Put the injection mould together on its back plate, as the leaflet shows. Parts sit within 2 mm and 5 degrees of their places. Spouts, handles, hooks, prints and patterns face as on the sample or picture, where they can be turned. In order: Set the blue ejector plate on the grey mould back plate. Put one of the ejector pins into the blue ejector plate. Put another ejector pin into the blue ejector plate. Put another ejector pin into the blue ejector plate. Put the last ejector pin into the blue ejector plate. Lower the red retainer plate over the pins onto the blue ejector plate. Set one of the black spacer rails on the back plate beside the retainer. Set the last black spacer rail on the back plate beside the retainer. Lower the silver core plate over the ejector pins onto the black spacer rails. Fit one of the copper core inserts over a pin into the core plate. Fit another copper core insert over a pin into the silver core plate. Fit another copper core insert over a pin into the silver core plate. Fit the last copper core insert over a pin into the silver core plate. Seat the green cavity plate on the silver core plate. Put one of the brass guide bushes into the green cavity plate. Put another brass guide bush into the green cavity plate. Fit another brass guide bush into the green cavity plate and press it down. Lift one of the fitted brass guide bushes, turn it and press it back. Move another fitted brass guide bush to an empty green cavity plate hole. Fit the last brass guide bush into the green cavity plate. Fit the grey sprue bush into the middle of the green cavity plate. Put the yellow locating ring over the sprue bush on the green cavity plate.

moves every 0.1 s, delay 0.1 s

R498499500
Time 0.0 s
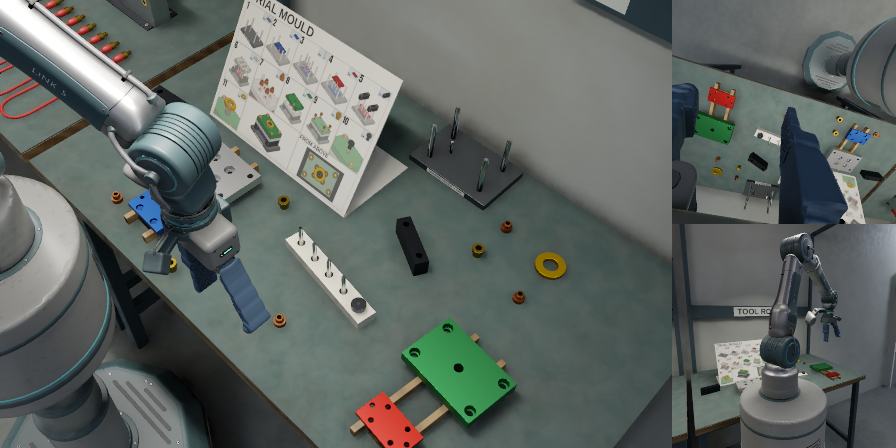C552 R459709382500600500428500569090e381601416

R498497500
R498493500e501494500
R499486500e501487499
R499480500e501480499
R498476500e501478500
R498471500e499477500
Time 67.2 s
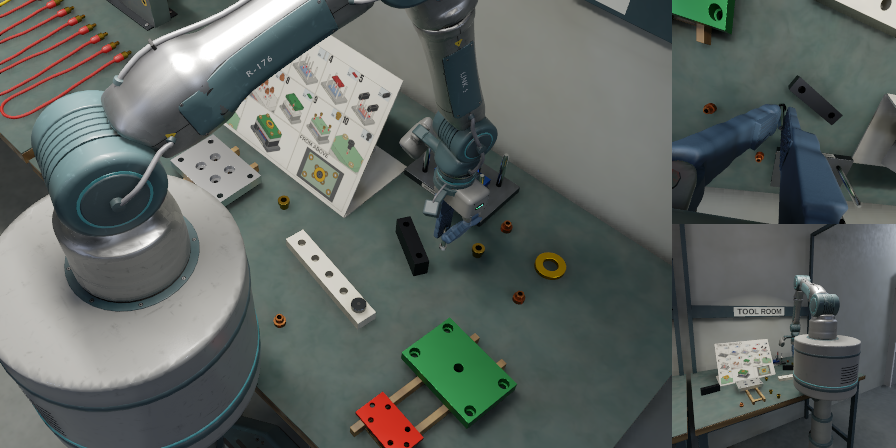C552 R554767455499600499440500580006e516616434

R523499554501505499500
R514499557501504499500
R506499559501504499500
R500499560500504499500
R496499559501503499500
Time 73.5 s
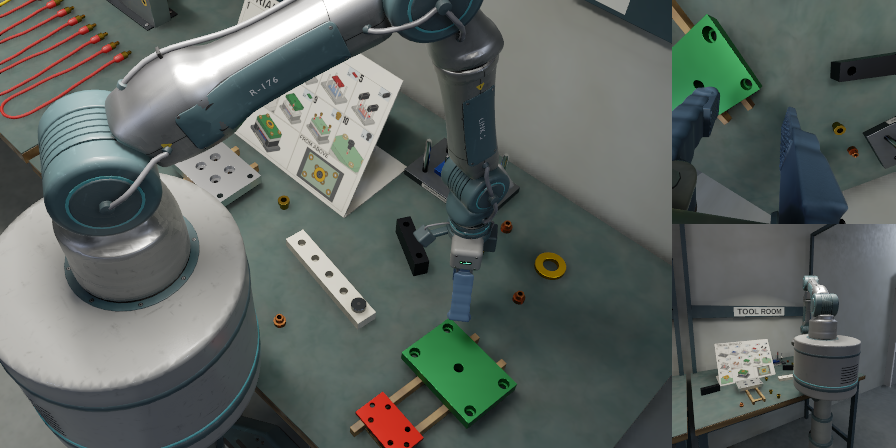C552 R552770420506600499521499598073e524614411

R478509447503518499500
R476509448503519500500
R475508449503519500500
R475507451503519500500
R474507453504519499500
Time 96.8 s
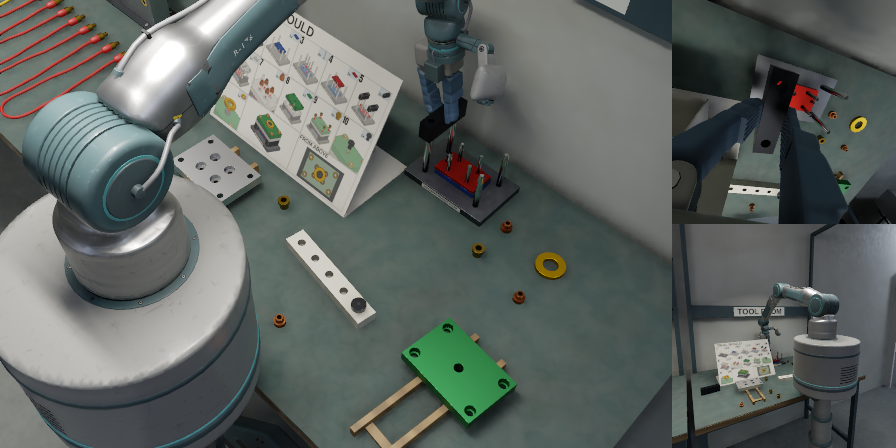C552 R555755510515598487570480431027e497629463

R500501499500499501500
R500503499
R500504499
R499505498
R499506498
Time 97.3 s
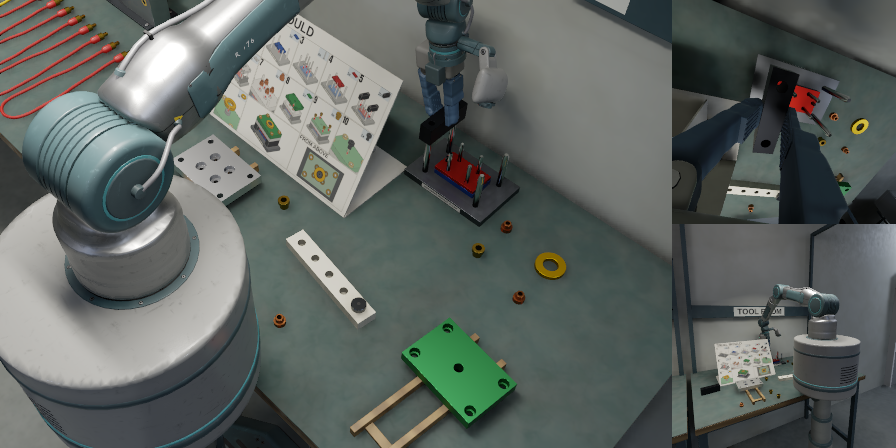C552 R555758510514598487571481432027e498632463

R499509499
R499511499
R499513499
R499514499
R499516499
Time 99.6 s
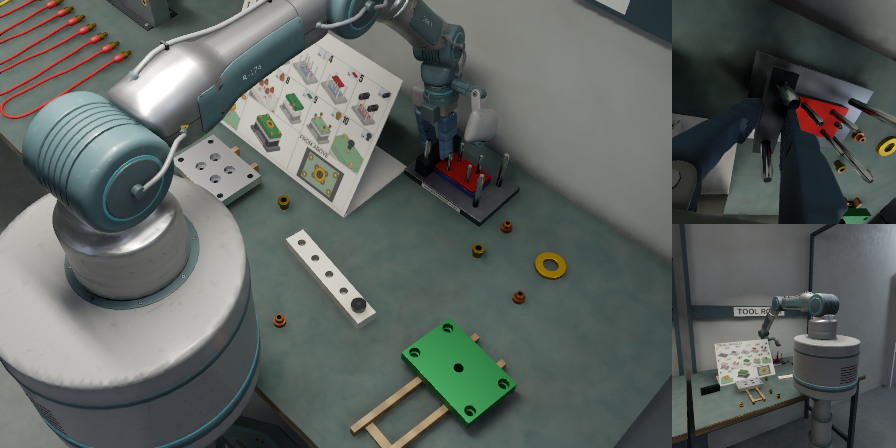C552 R555780510514598486571481432027e500652465

hold
hold
hold
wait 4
R499492498
R499482498
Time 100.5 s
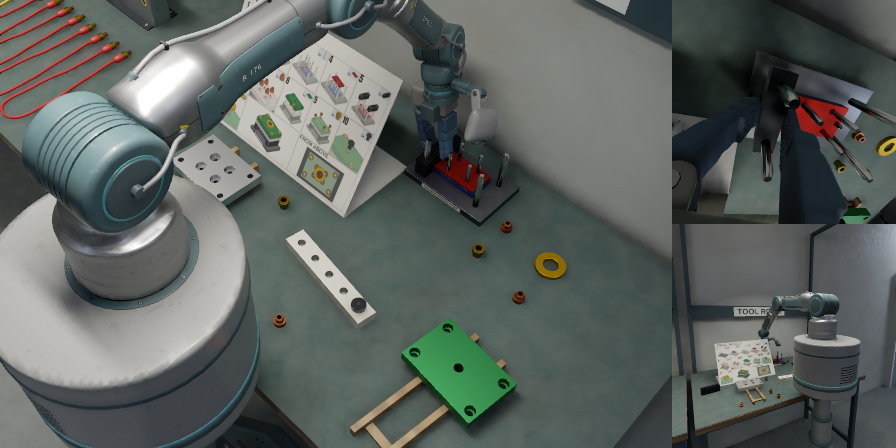C552 R555780510514598487571481432030e500651465

R500467498
R501457495500500500509
R503456487500498500500
R505464476500497501500
R505478462500496501500
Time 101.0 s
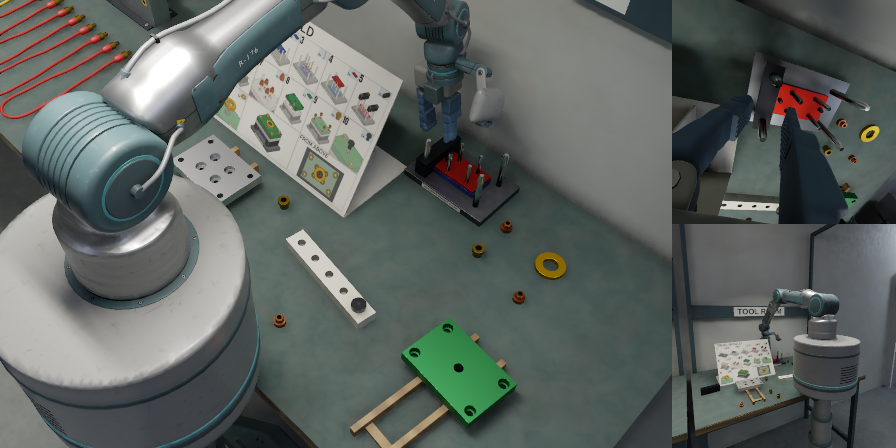C552 R556762505514598487572481434039e500632462

R504488453500496500500
R497496446
R488498446
R475499450499503500500
R465498456499506500500
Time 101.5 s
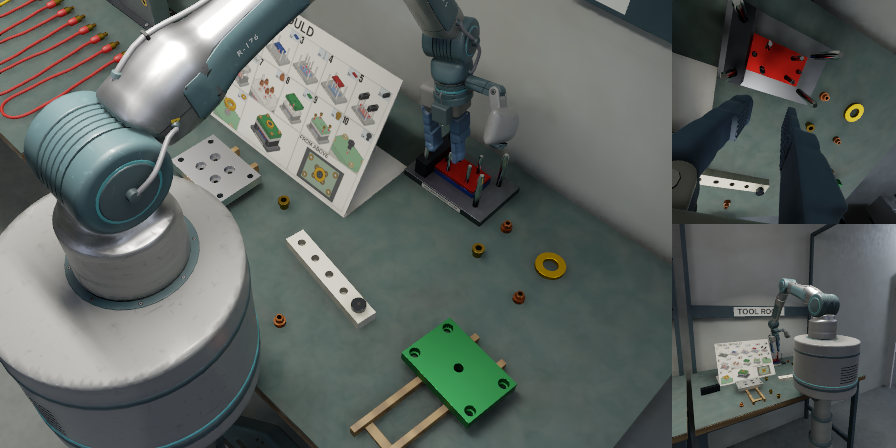C552 R553759480514598488574481435039e503616452

R455498467499510500500
R448498476499512500500
R443498486499514500500
R441498493499515501500
R441498499500516501500
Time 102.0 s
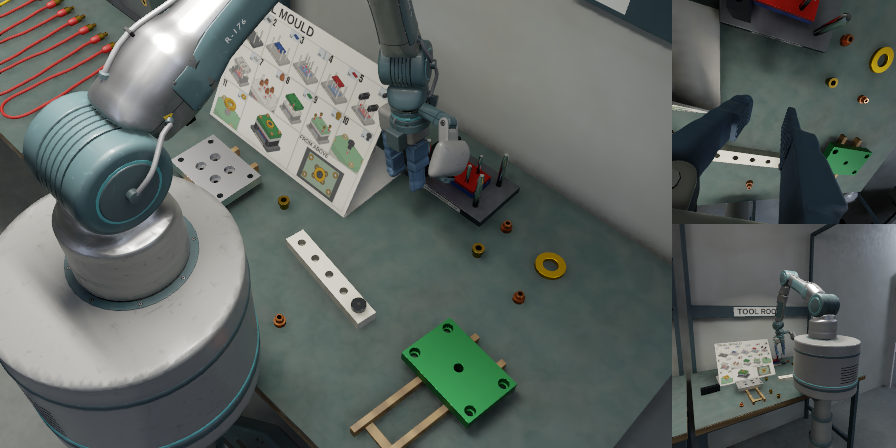C552 R530758469512598485561481423039e495606453

R441498504500516501500
R441498508500516501500
R441499511500516501500
R442499514500516501500
R443498517500516501500
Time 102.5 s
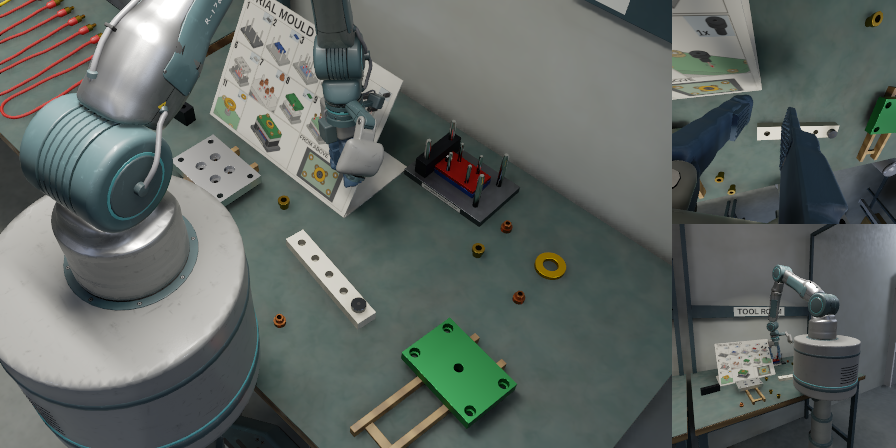C552 R501758472508598483537481409039e479603462

R444498520500516501500
R445498522500516501500
R446498524500516501500
R447498526500516501500
R447499528501516501500
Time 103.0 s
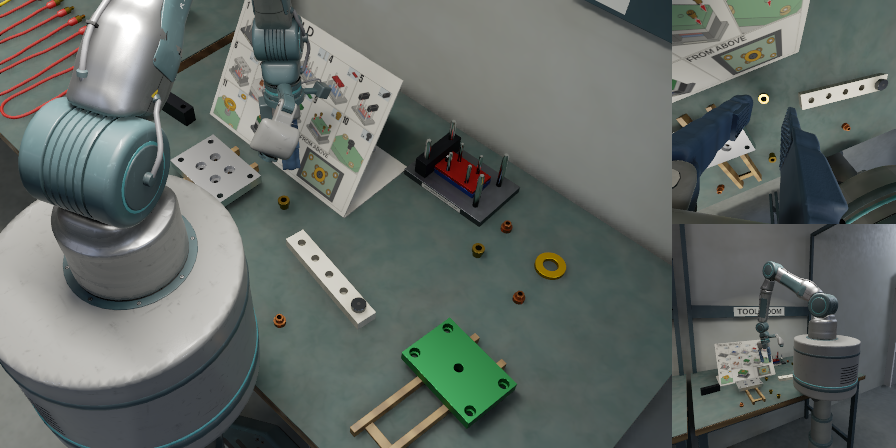C552 R474757483503598481510480402039e460602471

R448498530501516502500
R449498531501516502500
R451497534501516502500
R452498536501515501500
R453498537501515501500
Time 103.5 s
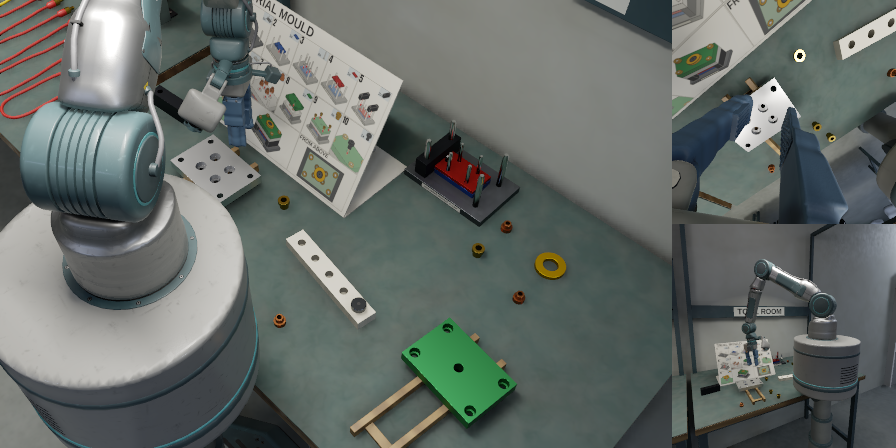C552 R449757498498598481483481403039e444605476

R454498539500514501500
R455497540500514502500
R457497542501514502500
R460497543501514501500
R462497545501513501500
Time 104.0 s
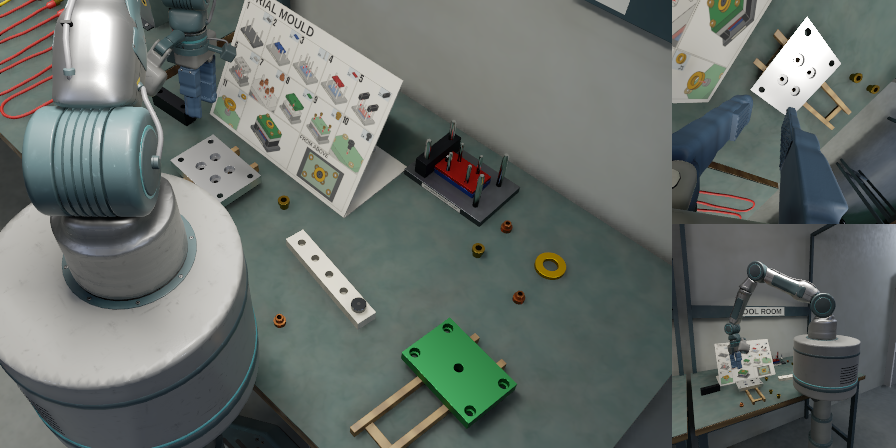C552 R427756518493598482460481410039e431612480

R464498547501513501500
R467498547501512501500
R470499547501511501500
R477505541501509501500
R483514532501507501500
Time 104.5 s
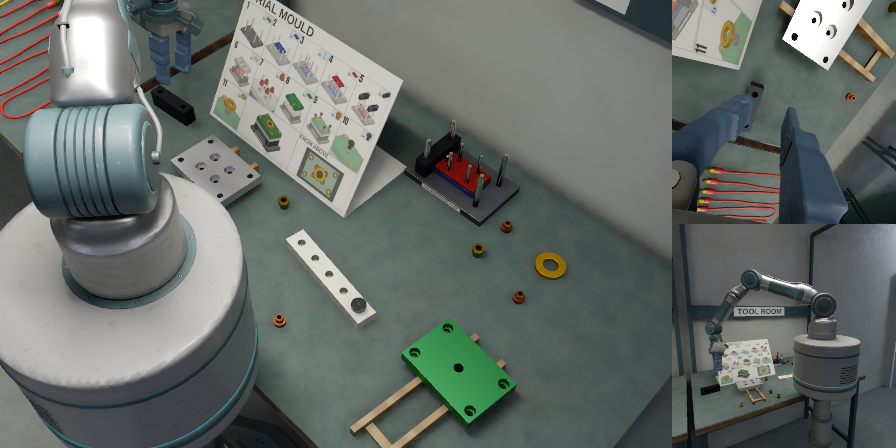C552 R409757544489598484441480422039e423627485

R490524521502504500500
R495531511502502500500
R498533503
R500531500
R500522499
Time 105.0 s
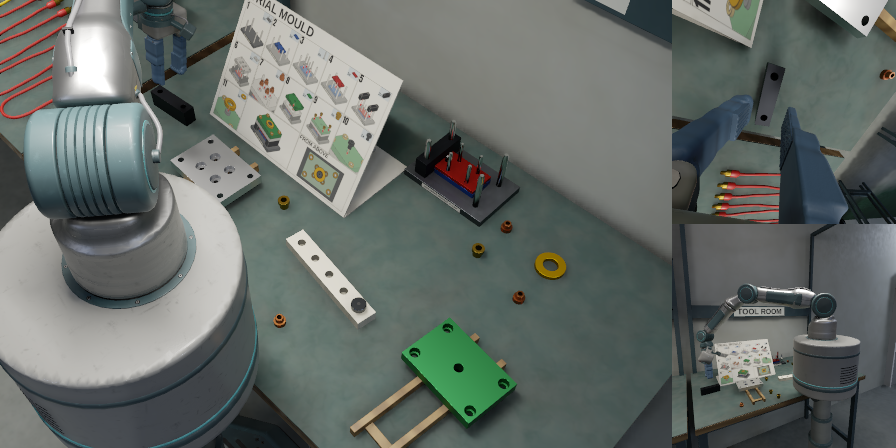C552 R406770550488598485437481424039e422645488

R500513499
R500505499
hold
hold
hold
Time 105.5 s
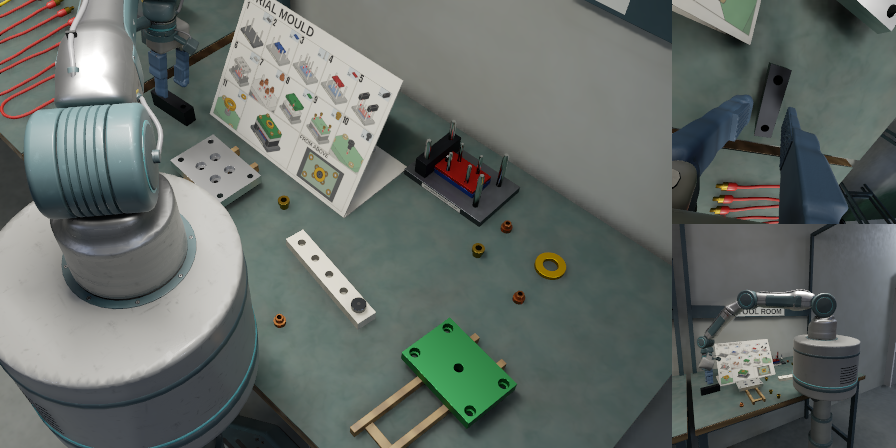C552 R406776550488598486438481424039e422648489

hold
hold
R501498498
hold
R501498498
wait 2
R500501498
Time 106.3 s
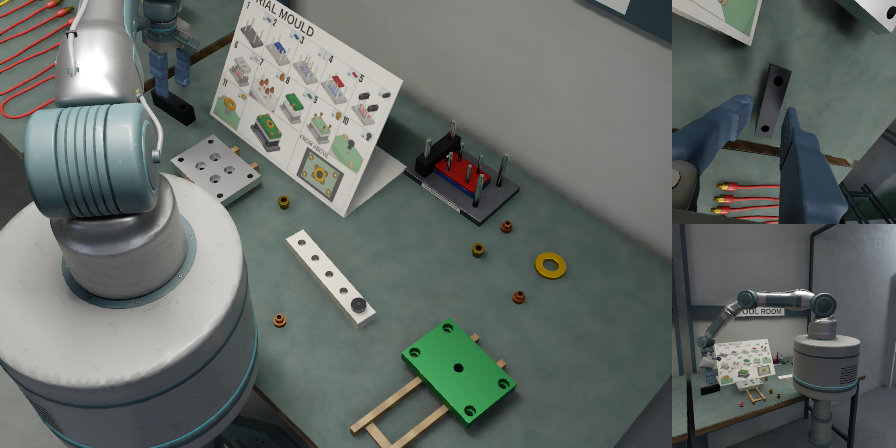C552 R406776550488598486438482424039e422648489

R500504498
R500509497
R500511498
R500513497
R500513498
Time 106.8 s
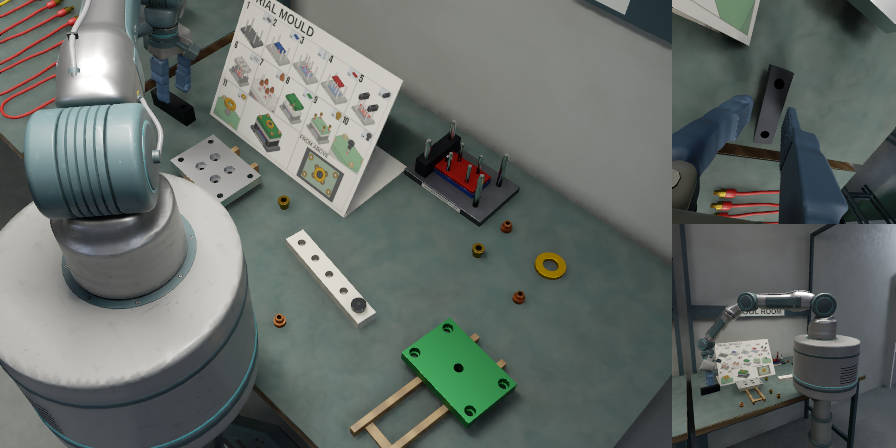C552 R406781550488598485438481424039e422652489

R500509499500500500500
R500505499
R500501498
hold
hold
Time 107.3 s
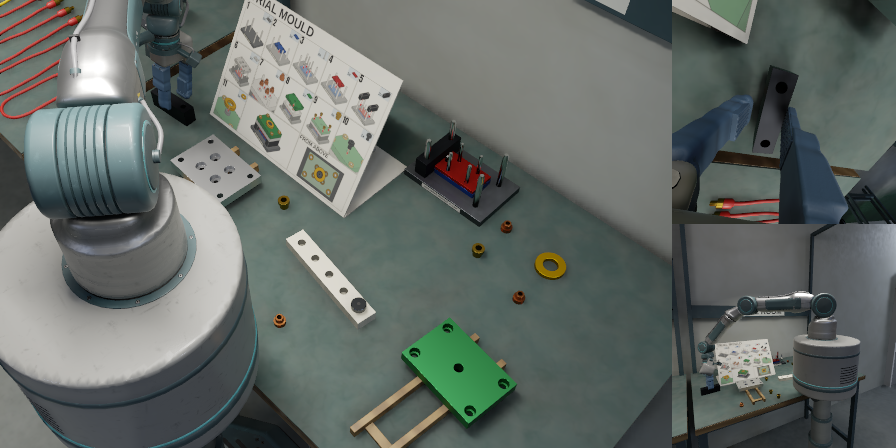C552 R406784549488598485438481424039e422656489

R500498499500500500461
hold
hold
hold
hold
hold
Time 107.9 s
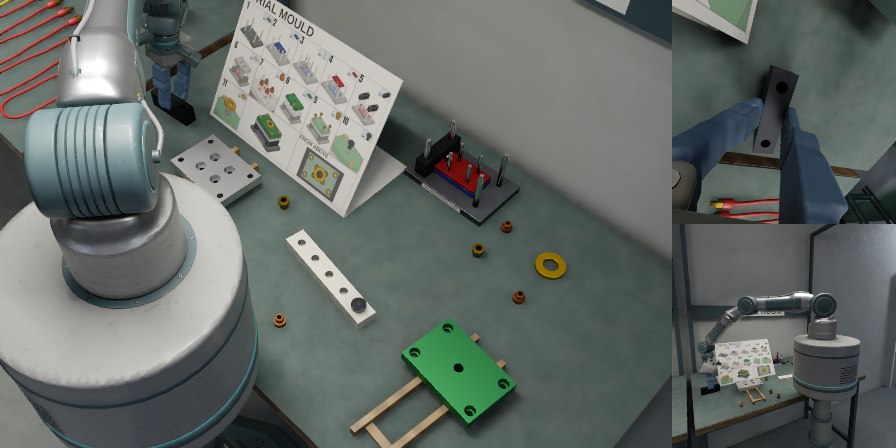C552 R406784550488598485438481424027e422656489

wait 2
R500493498
R500486498
R500474498
R501466495500501500500
R505465486500503500500
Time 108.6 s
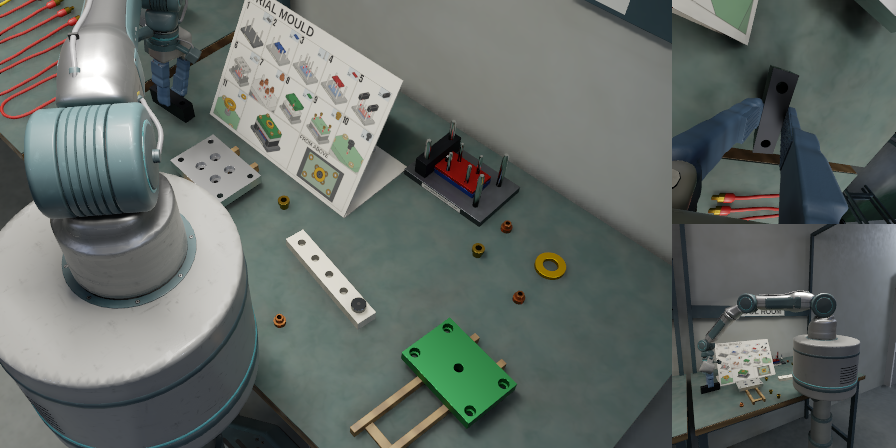C552 R406778549488598485438481424027e422647489

R510471476500505500500
R518481463500508500500
R524488455500510500500
R529493450499512500500
R532493450499512500500
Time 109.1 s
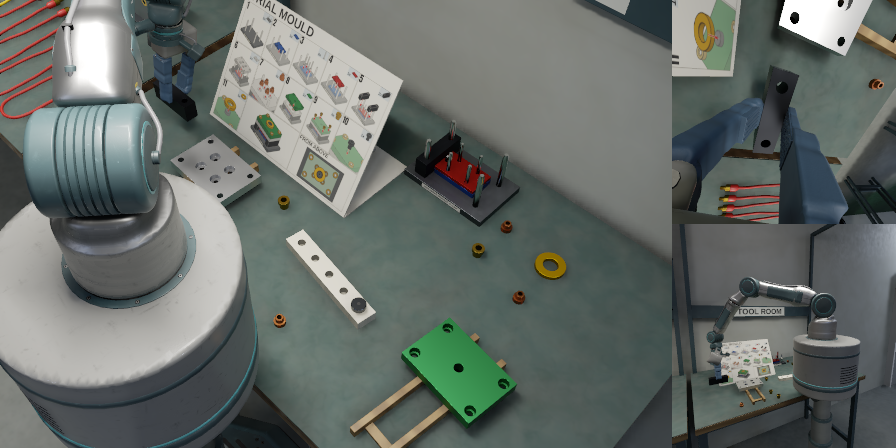C552 R414768534486598488429482432027e428625485

R535494451499513500500
R537494452500513500500
R539494454499514500500
R540494455499514499500
R541494457499514499500
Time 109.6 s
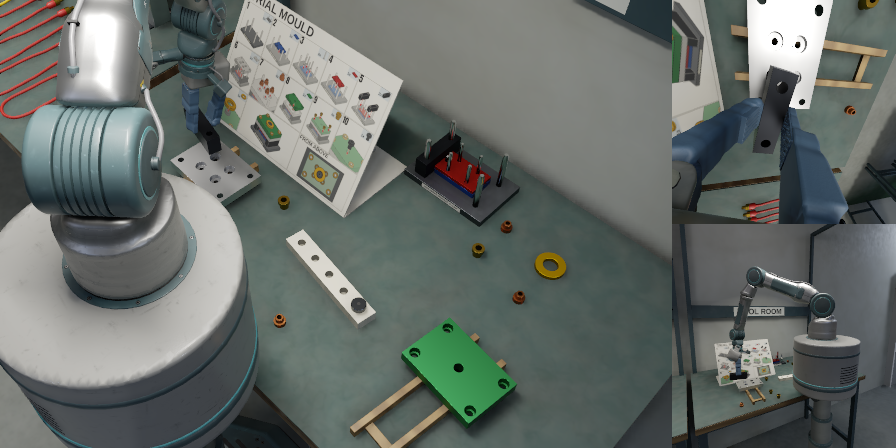C552 R433766510483598491415481451027e442613480

R542495458500514500500
R545494460500515500500
R546494461500515500500
R547494463499515499500
R547494463499515499500
